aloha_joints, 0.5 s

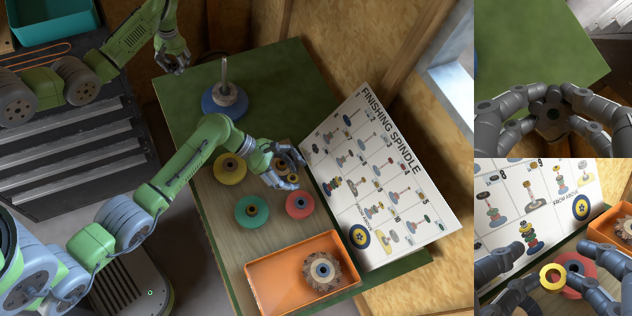R joints -15 2 56 37 96 90 -40, 666 -256 133, 49 -71 -50, -82 -57 -1, 50, tips 18 -35 147, 18 31 146, -18 19 147, -18 -20 147. L joints 9 37 12 57 131 134 66, 631 287 75, 0 0 -100, -57 82 0, 10, tips 19 13 146, 18 -13 146, -18 -22 147, -18 23 146. Torso joints 742. Base. Camera 283 -482 1073, 28 34 -90, 80 -60 2
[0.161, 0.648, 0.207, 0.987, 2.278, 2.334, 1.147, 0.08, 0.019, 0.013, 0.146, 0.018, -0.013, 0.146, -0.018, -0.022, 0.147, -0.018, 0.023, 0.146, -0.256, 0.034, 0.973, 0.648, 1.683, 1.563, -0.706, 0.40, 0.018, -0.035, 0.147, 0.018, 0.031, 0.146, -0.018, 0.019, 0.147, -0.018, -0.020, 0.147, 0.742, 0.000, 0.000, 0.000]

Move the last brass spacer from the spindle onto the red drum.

[0.162, 0.646, 0.210, 0.988, 2.276, 2.337, 1.145, 0.00, 0.019, 0.002, 0.141, 0.017, -0.001, 0.142, -0.019, 0.008, 0.133, -0.019, -0.003, 0.136, -0.172, 0.163, 0.852, 0.555, 1.627, 1.616, -0.605, 0.40, 0.018, -0.035, 0.147, 0.018, 0.031, 0.147, -0.018, 0.006, 0.142, -0.018, -0.005, 0.142, 0.742, 0.000, 0.000, 0.000]
